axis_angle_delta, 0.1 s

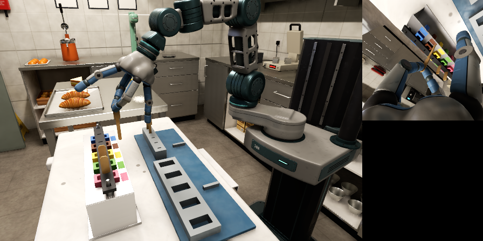R 631 -159 1086, 57 -8 -82, 13 99 0, 0, tips 0 -7 157, 105 0 152, 0 9 157, -103 0 153. Base. Camera 776 420 1297, -48 -77 -41, -85 53 0

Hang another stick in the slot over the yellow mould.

position: 4.3 2.8 1.1; rotation: 0.00 0.00 -1.00 0.5; thumb: 0.0 0.9 -0.5; index: -0.4 0.0 0.3; middle: 0.0 -1.4 -0.8; ring: 0.5 0.0 0.3
base: 0.0 0.0 0.0
